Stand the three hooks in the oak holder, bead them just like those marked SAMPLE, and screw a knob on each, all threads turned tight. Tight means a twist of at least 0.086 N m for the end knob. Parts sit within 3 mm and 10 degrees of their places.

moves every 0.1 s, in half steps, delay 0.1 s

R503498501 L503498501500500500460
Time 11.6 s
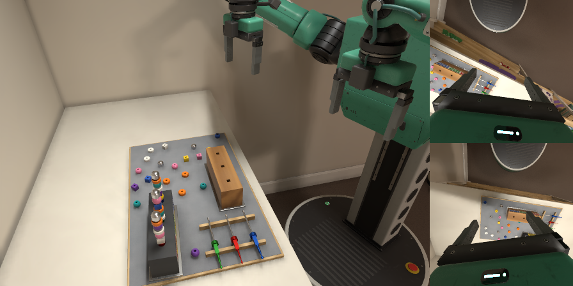C536 R514580448500600501553500415110e510539539 L566584375501600500553499415110e622543302

R509498504 L497504499499506498460
R521500509 L487514498498516496460
R540502520 L471534493496534493460
R561502531 L454556490494554489462
R575502540498500501500e519504533 L437572488494570485500
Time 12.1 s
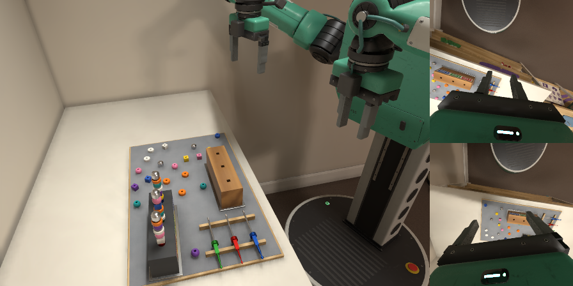C536 R522581452500600501553501415110e512540543 L560591373506600497532495405024e615548304

R579502542e522502534 L429580485493578483500e432532529
R569502536e517502527 L425584485492584484500e435518536
R549502524 L424584484492586484500e434528537
R526500511 L421584483492586484500e431538541
L419586479492586484500
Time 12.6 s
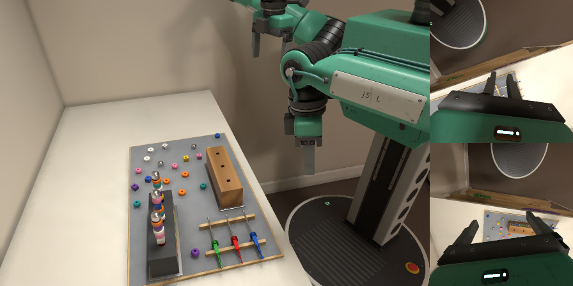C536 R536582460500600500553500415110e516540549 L540613369515597483459491409024e597557312

R504498500 L420584481492586484500
L420584481492586484500
L424580484490582485500e449534545
L428574483491576487500e455526544
L444560489494558489500
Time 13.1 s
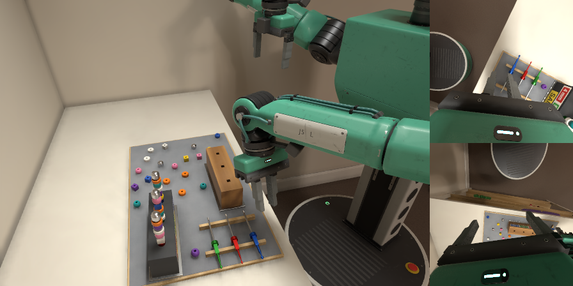C536 R536582460500600500553500415110e516540549 L519635364512593466407498463024e583567323

L468542494497534495500
L486524496498516501500
hold
hold
hold
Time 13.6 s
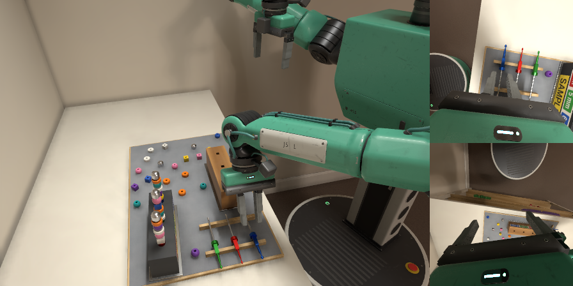C536 R536582460500600500553500415110e516540549 L515641363508593463402500478024e581570325

hold
hold
hold
R506496499 L504496500
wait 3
L502508499
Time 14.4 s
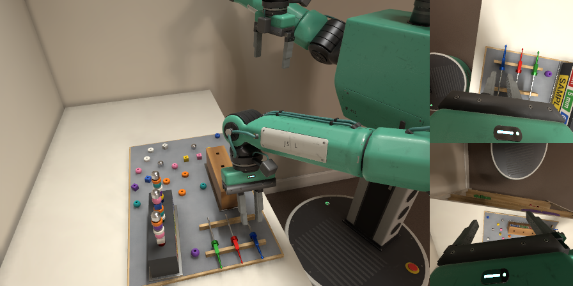C536 R536581460500600500553500415110e516540549 L515641363508593463402500478024e581570325

L502518499
L502528499
L502532499
L502530499
L502524499
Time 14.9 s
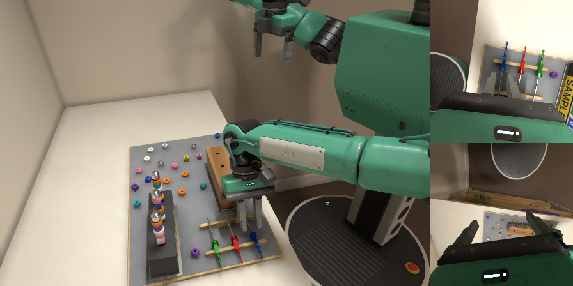C536 R536581460500600500553500415110e516540549 L515648363508593463402500478024e580574326

hold
L503502501
hold
L504498500500500500476
hold
hold
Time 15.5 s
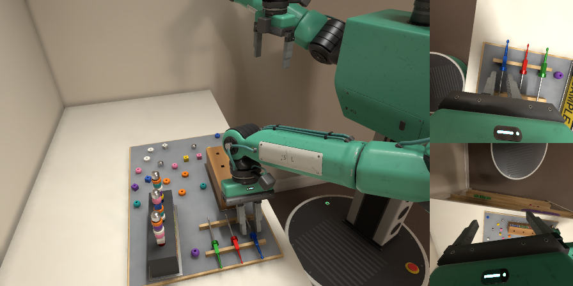C536 R536581460500600500553500415110e516540549 L515649363508593463402500478012e580575326

L502500499
hold
hold
L502482499
L501458502501498502500
L498422514507492510500e508462494
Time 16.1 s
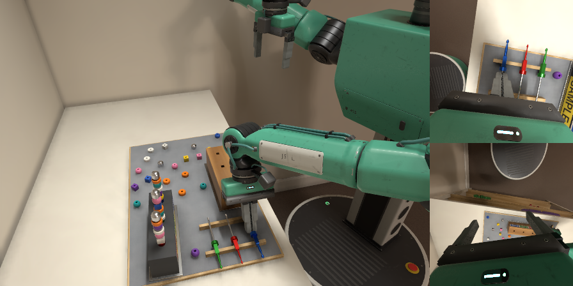C536 R536582460500600500553500415110e516540549 L515646363508593464403500477003e581573325

L496400531513482520500e516454487
L488406554523470535500e518466484
L481426571530462548500
L476448578534456552500
L476462578535456554500
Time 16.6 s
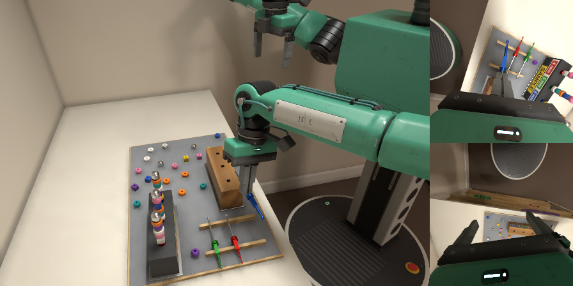C536 R536581460500600500553500415110e516540549 L510625378483597482417476449003e585566321

L475468577535456554500
L476466576535456554500
L476466576537456553500
L475464574535456554500
L476464571535456554500e475528526
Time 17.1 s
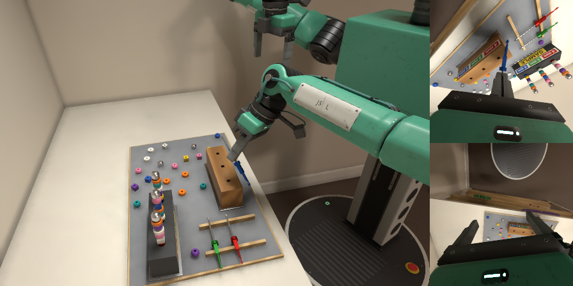C536 R536581460500600500553500415110e516540549 L503617398442582495461467414003e584573322

L476464571535456554500
L479462568534456552500
L479464568535456554500
L482476564534458552500
L485492558530462548500
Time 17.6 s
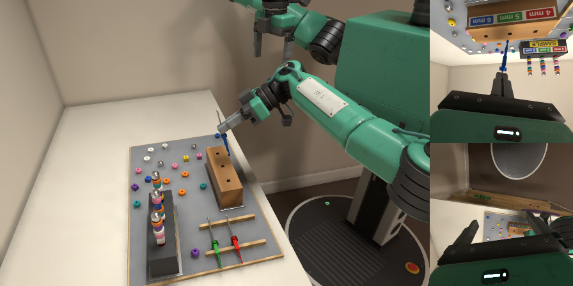C536 R536581460500600500553500415110e516540549 L496609416414549486510489401003e573584336

L492514536518474531500e474546554
L499528516508488516500e490532528
L502522499e500516504
L504510498e500506500
hold
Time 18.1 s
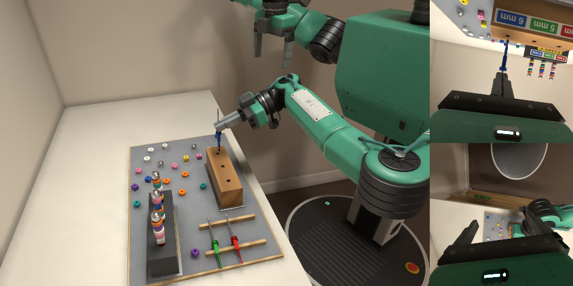C536 R536582460500600500553500415110e516540549 L495613420410537479522500403003e570591343

hold
hold
hold
L500508500
L498520501
L498530501
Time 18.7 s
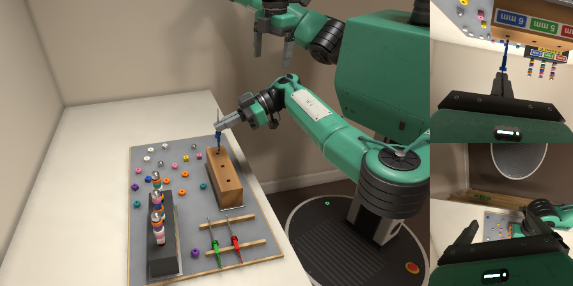C536 R536581460500600500553500415110e516540549 L495614421410538479522500403003e570592343

L500534500
L502534499e503516501
L504528498e502514504
L504514498e501508502
Le501506502
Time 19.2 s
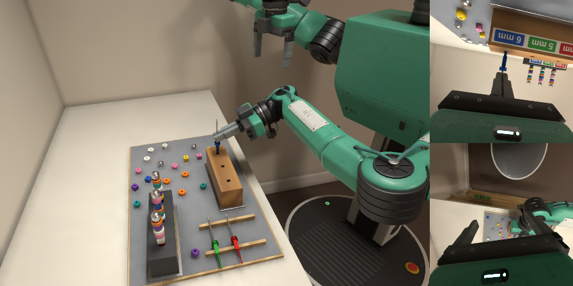C536 R536581460500600500553500415110e516540549 L494622421410537479522500403003e570596343

hold
hold
hold
L502502499
L502508499
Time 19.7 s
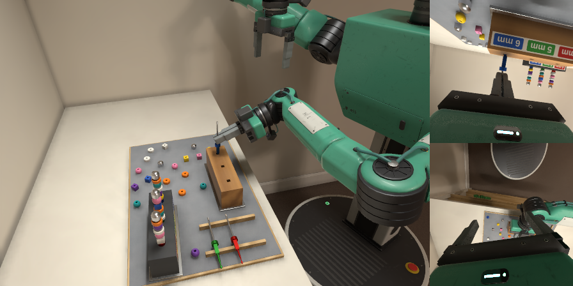C536 R536581460500600500553500415110e516540549 L494623421410538479522500403003e571597343

L503510501
L503510501
L502512499
L504510498
L504508498
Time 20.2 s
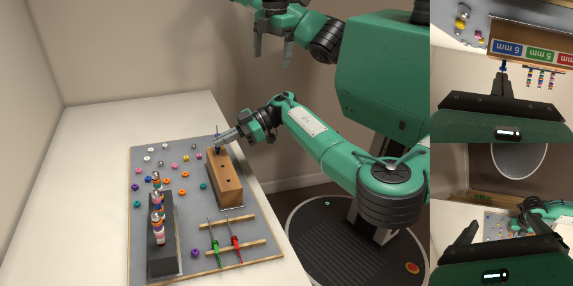C536 R536582460500600500553500415110e516540549 L494626421410538479522500402003e571599343

L502508499500498500500e499504503
L502510499e497500504
L502510499
L503510501
L504508500
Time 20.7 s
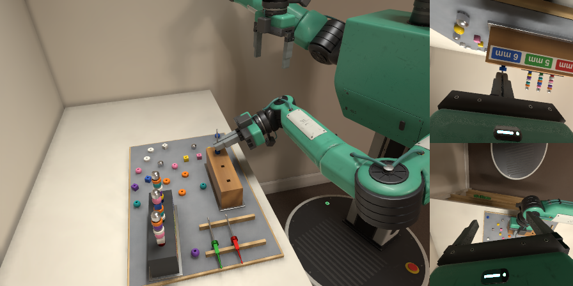C536 R536581460500600500553500415110e516540549 L494629421410538479523500403003e571600344

hold
hold
L502498499500500500500
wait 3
L503498501500500500518
hold
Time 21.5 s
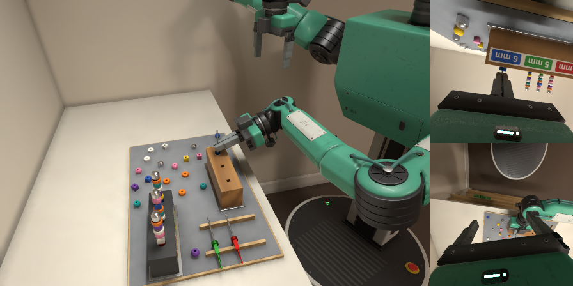C536 R536581460500600500553500415110e516540549 L494630421410537479523500403006e571600344

hold
hold
L504498498
L512492501
L524484503502500499500
L531454507
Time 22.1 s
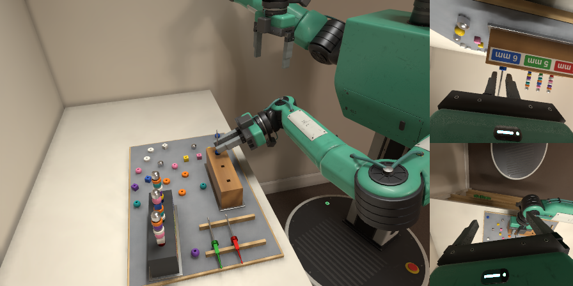C536 R536581460500600500553500415110e516540549 L496628421410538479523500403021e571600344

L530418505500500500503e494456492
L518406486491510487500
L502418461479522468500
L491458435468534451500
L488498421462542441500
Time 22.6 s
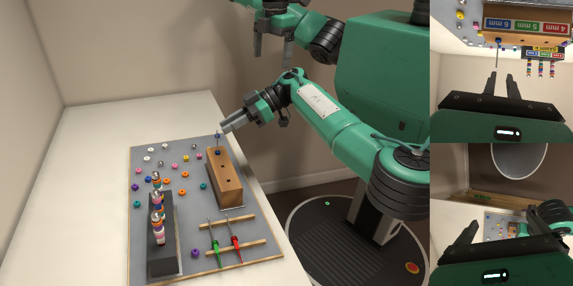C536 R536581460500600500553500415110e516540549 L499611417415549484512488401024e572587338

Re498502501 L490528413459546435500e537434445
L491540410458548432500
L494542411458548432500
L494542406458548432500
L494542406458548432500
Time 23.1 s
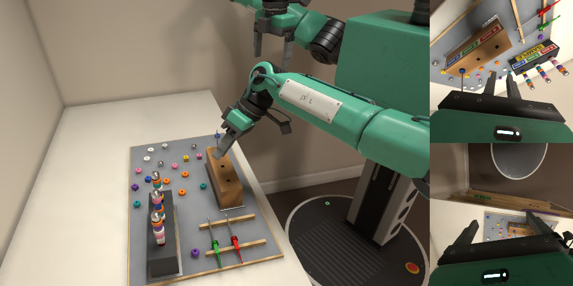C536 R536581460500600500553500415110e516540549 L496620391456589486450463422024e580570327

L495538403458548432500
L494538402456550433500
L494534402456548433500
L494540406458546436500
L495550417462540445500
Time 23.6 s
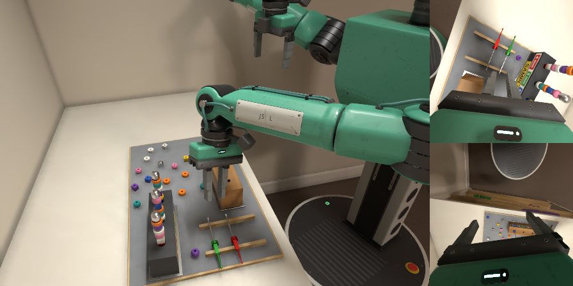C536 R536581460500600500553500415110e516540549 L494631366502592460408487464024e572568339

L496554441473528462500
L499546473486514482500e484526529
L503528492e491516514
L504510498e495506507
hold
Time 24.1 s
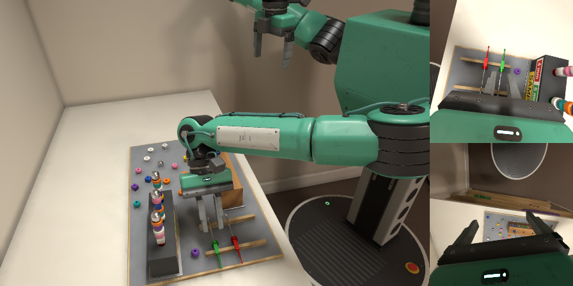C536 R536582460500600500553500415110e516540549 L493640358512585449403501478024e568572345

hold
L502516499
L502534499
L504542498
L504536498
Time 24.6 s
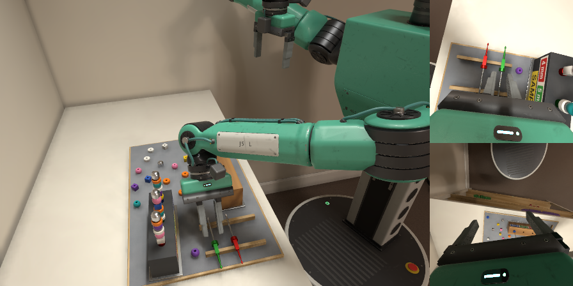C536 R536581460500600500553500415110e516540549 L493646358512585449402500478024e568576346

L502520499
L503508501
hold
L504498498500500500477
hold
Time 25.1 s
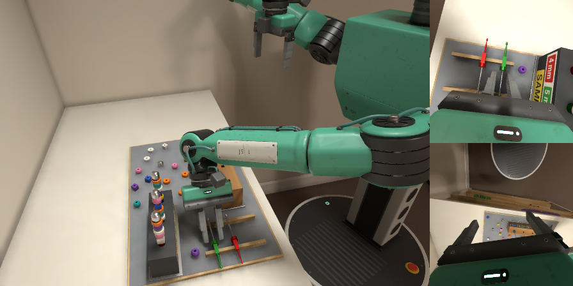C536 R536581460500600500553500415110e516540549 L493649358512585449402500478011e567578346

hold
hold
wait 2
L503482501
L504464503
L505434509508500503500
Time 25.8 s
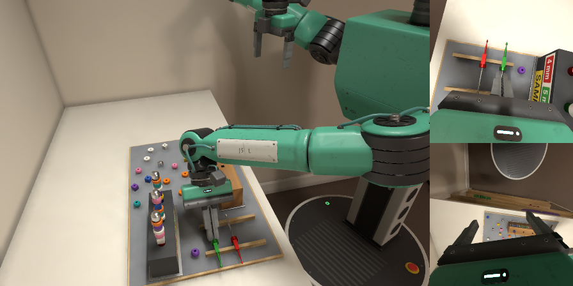C536 R536582460500600500553500415110e516540549 L493646358512585449402500478003e568576345

L507414521521500505500e515454476
L509410543540500508500e522456464
L512420566556500511500
L513436577566500515500
L512450579571500515500
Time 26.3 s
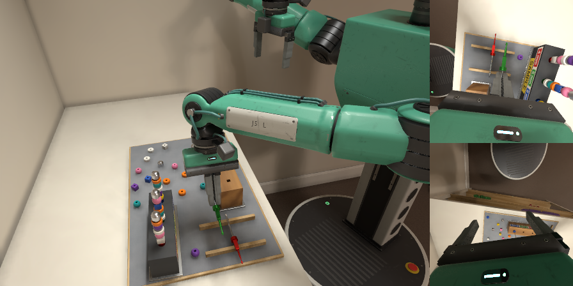C536 R536581460500600500553500415110e516540549 L495626371503599484402500478003e574568334

L512460579571500515500
L512460579571500515500
L513458581571500515500e532562458
L513456581571500515500e528566467
L512456579571500515500e527578474
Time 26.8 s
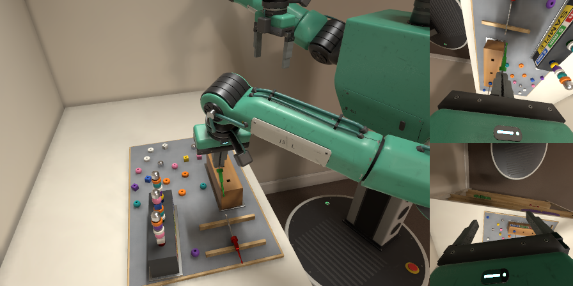C536 R536581460500600500553500415110e516540549 L497615392490589544402500478003e583581323

L513458577571500515500e528588481
L512472570566500515500e526604493
L511490560558500512500e524606503
L506514537538500507500e517578507
L504526516518498504500
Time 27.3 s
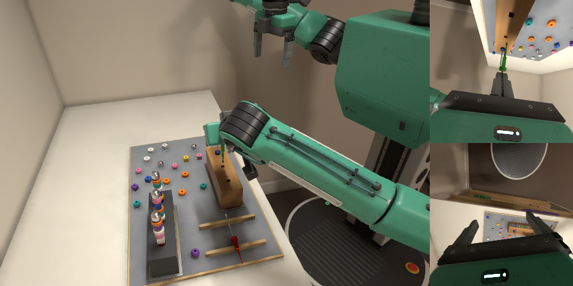C536 R536581460500600500553500415110e516540549 L499610408482556581402500478003e588600320

L502518504
L503506501
hold
hold
L504510503500502500500
L505522504
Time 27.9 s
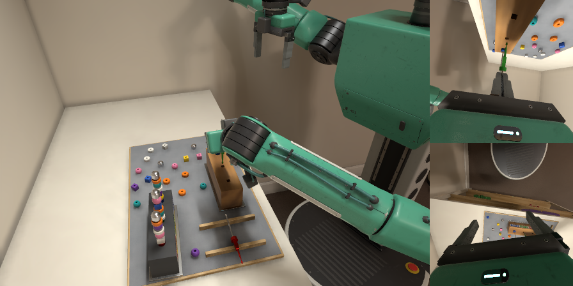C536 R536581460500600500553500415110e516540549 L499613409480553583403500477003e590606321

L504532503
L503536501
L502536499
L502530499
L502514499
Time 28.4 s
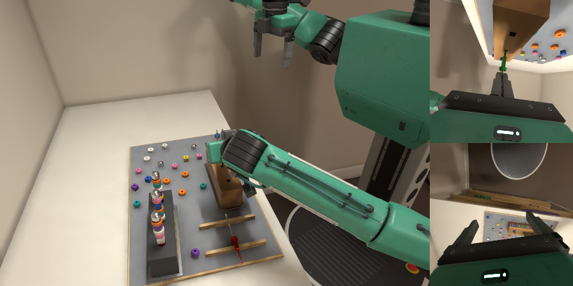C536 R536581460500600500553500415110e516540549 L499622409481553583402500478003e591612322

hold
L503498501
hold
hold
L504502498
L504508498
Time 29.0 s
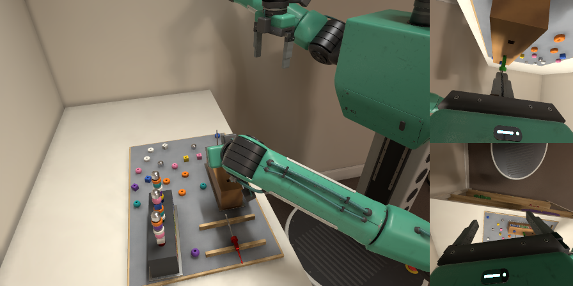C536 R536581460500600500553500415110e516540549 L499624409481553583402500478003e591612322

L502510499
L503510501
L503510501
L503510501
L502510499
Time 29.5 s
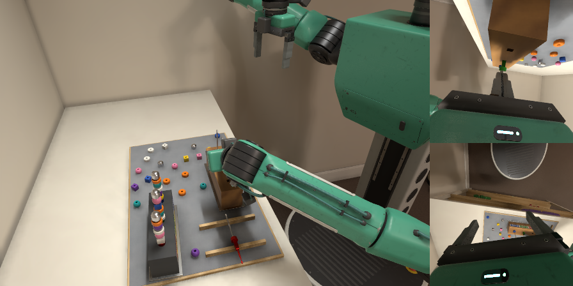C536 R536581460500600500553500415110e516540549 L499627409481553583403500478003e592614323

L503508501
L503510501e500500500
L503510501
L503510501
L503508501
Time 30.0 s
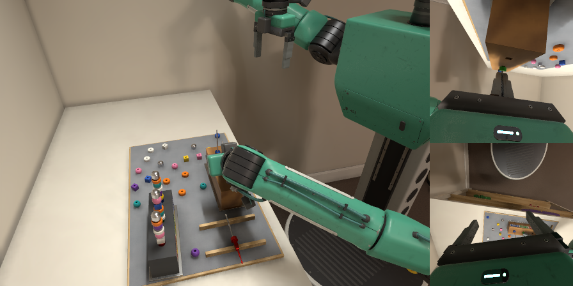C536 R536581460500600500553500415110e516540549 L499630409481553583403500478003e592615323

hold
hold
L502498499
hold
hold
hold
L503498501500500500518
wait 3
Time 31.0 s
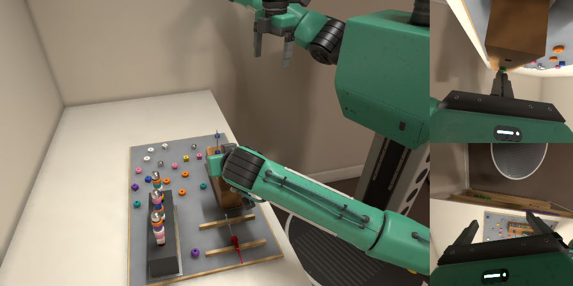C536 R536581460500600500553500415110e516540549 L499630409481553583402500478003e592615323

hold
hold
hold
hold
L504496495
L506488486
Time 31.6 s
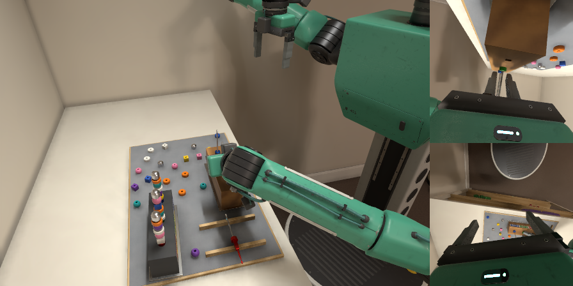C536 R536581460500600500553500415110e516540549 L499630409481553583402500478021e592615323

L507478471496500500503
L508470455480500497500
L509472439461500491500
L510494425438500485500
L509518414421500483500e469378496
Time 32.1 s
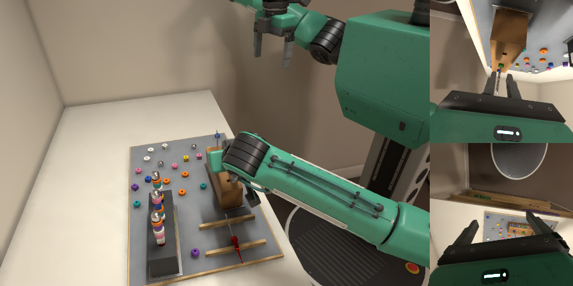C536 R536581460500600500553500415110e516540549 L501626396485573566402500478024e591600318

L509526405411500481500
L510522402411498481500
L509518401410498479500
L508522403413500480500
L508532412418500482500e457448556
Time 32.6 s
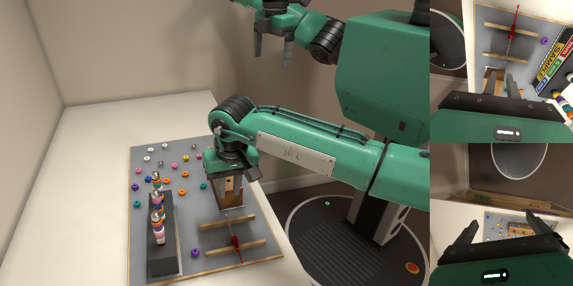C536 R536581460500600500553500415110e516540549 L503631374500600502403500477024e583578322

L508540426434498485500e466474547
L506540456460500492500e476496533
L505534484
L504520498
hold
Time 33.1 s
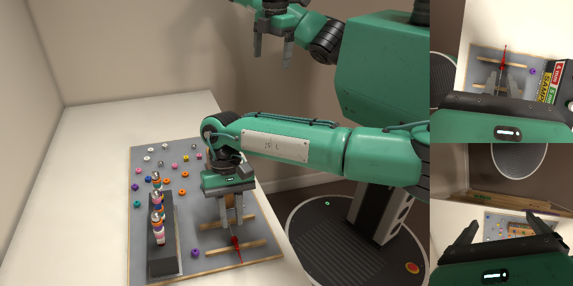C536 R536581460500600500553500415110e516540549 L504641361509593464403500477024e576573331

hold
hold
hold
L502516499
L504532498500502500500
L504542498
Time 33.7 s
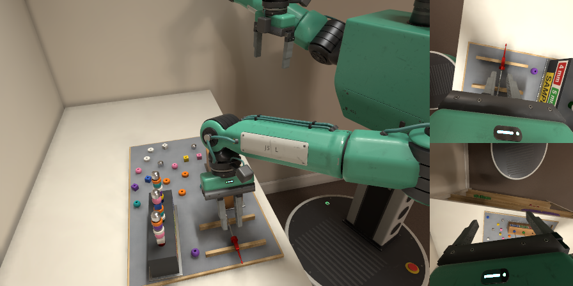C536 R536581460500600500553500415110e516540549 L504644361509593464403500478024e576575331

L502536499
L503522501
hold
hold
L502498499500500500477
hold
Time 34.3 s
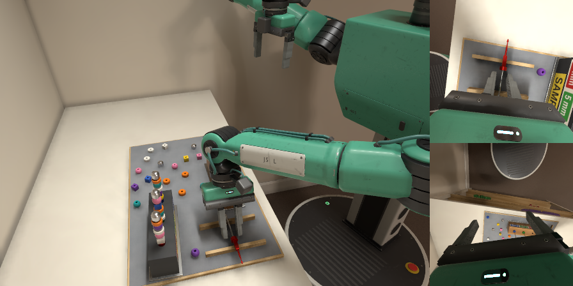C536 R536581460500600500553500415110e516540549 L504649361508593464402500478024e576578332

hold
hold
hold
hold
L503480501
L504462503504500503500
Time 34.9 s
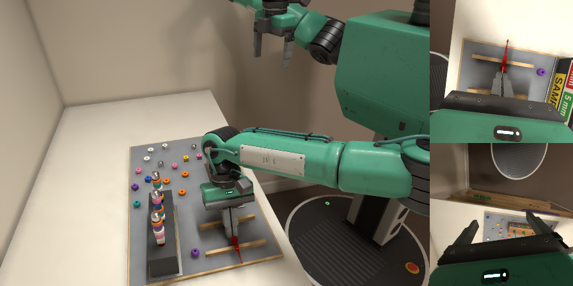C536 R536582460500600500553500415110e516540549 L504649361509593464402501478003e576577332

L502446517523500506500
L502440535548500509500
L501438549564500514500e539508450
L501442554571500515500
L501440558574500516500
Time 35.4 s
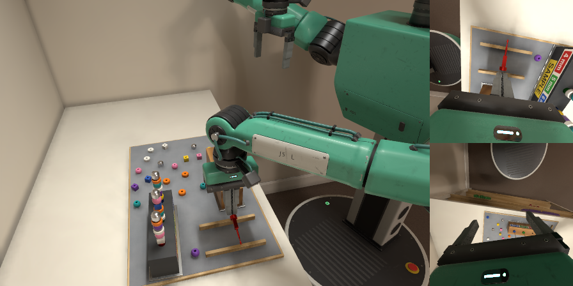C536 R536582460500600500553500415110e516541549 L503634371499600503402500478003e584577321

L499436559576500516500
L501434558576500516500
L502432555576500516500e538566473
L501432554575500517500
L500432552575500517500
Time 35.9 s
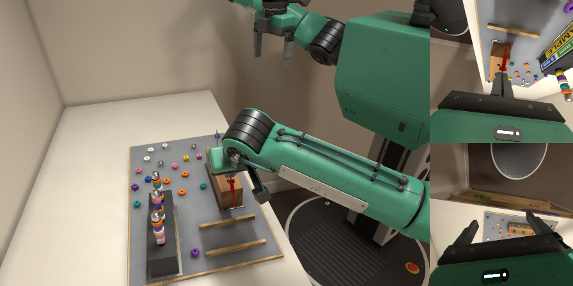C536 R536581460500600500553500415110e516540549 L503617385485575564402500478003e594593313

L503446548572500517500
L503464539564500514500
L502496526543500509500
L502518512522500504500
L502518504e505518504
